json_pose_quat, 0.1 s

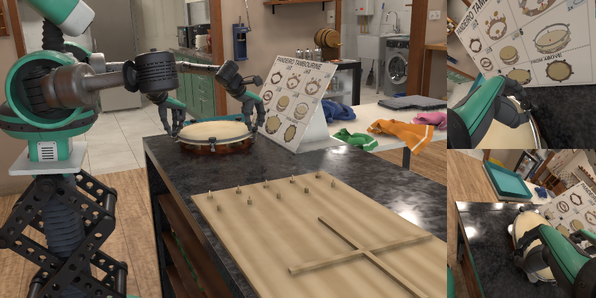R 359 82 67, 4 2 -100, 72 69 4, 16, tips 15 31 124, 23 61 125, 6 64 125, -10 43 56, -22 42 51. L 630 17 71, 4 0 -100, -76 -65 -3, 35, tips 15 -22 124, 24 -72 125, 7 -72 125, -10 -40 65, -22 -39 59. Base. Camera 258 -1365 444, 18 94 -30, 98 -20 -6
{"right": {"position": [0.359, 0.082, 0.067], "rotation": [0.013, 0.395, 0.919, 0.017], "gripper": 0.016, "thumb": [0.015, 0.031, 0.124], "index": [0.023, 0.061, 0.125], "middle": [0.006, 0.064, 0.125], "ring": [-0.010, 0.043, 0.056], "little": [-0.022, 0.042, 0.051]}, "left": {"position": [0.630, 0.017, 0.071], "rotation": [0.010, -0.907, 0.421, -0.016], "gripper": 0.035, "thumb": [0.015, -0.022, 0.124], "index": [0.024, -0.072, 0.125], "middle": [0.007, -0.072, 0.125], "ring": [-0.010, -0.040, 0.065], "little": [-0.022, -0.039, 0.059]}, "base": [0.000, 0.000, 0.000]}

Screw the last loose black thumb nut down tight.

{"right": {"gripper": 0.001, "thumb": [0.016, 0.045, 0.120], "index": [0.023, 0.055, 0.123], "middle": [0.006, 0.056, 0.122], "ring": [-0.010, 0.042, 0.056]}, "left": {"position": [0.627, 0.017, 0.071], "rotation": [0.012, -0.945, 0.326, -0.009], "little": [-0.021, -0.039, 0.059]}}
